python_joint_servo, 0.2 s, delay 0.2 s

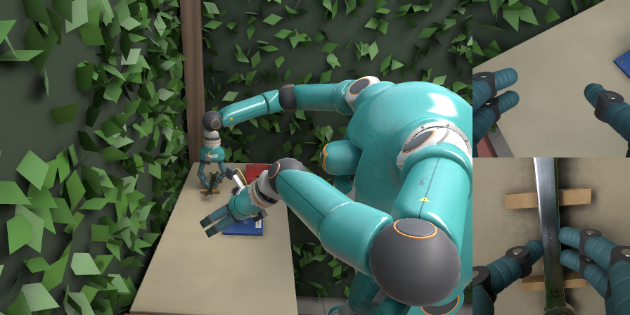R joints 65 66 -60 81 -98 77 -151, 526 -368 22, 4 1 -100, 100 -2 4, 12, tips 0 -15 145, 12 14 147, -12 15 146. L joints 62 84 -53 141 -128 48 -41, 438 153 189, 58 -45 -68, -61 -79 0, 59, tips 0 39 145, 12 -38 146, -12 -38 147. Torso joints 469. Base. Camera 355 895 652, 6 -92 -39, -100 -6 -1
right.servo_j([1.132, 1.157, -1.041, 1.414, -1.718, 1.351, -2.632])
right.gripper.move(0.012)
right.move_thumb(0.000, -0.015, 0.145)
right.move_index(0.012, 0.014, 0.147)
right.move_middle(-0.012, 0.015, 0.146)
left.servo_j([1.084, 1.470, -0.930, 2.454, -2.227, 0.839, -0.721])
left.gripper.move(0.059)
left.move_thumb(0.000, 0.039, 0.145)
left.move_index(0.012, -0.038, 0.146)
left.move_middle(-0.012, -0.038, 0.147)
torso.move(0.469)
base.move(0.000, 0.000, 0.000)

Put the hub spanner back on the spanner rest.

right.servo_j([1.132, 1.157, -1.041, 1.414, -1.719, 1.350, -2.632])
right.gripper.move(0.018)
right.move_thumb(0.000, -0.019, 0.145)
right.move_index(0.012, 0.018, 0.147)
right.move_middle(-0.012, 0.018, 0.147)
left.servo_j([1.083, 1.470, -0.930, 2.454, -2.229, 0.838, -0.721])
left.gripper.move(0.060)
left.move_index(0.012, -0.037, 0.146)
left.move_middle(-0.012, -0.037, 0.147)
